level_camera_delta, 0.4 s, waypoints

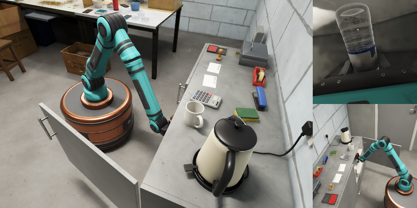R 199 772 516, 72 9 -69, 69 0 72, 58. Camera 1436, 2 67 74, 100 -3 0

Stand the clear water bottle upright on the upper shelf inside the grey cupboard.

R509499493500500500496
